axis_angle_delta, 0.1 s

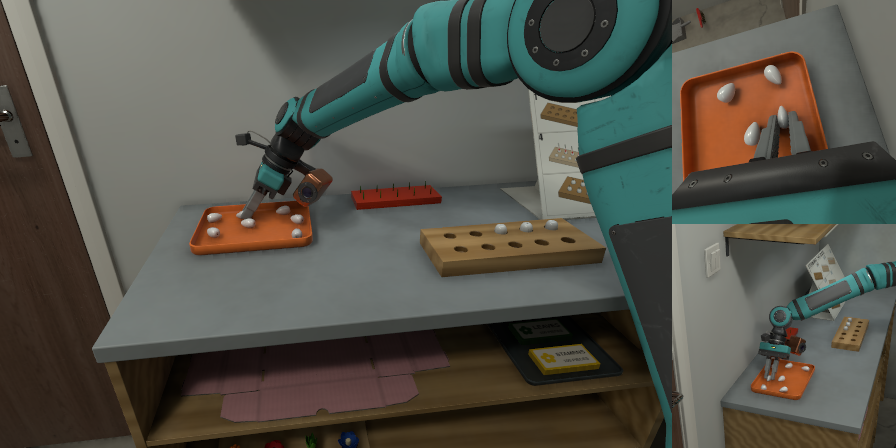R 911 263 811, 19 54 -82, 95 -32 0, 15. Camera 107 411 1155, 82 -37 -43, -42 -91 -3

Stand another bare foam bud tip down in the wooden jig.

position: -0.2 -0.1 1.2; gripper: 1.3
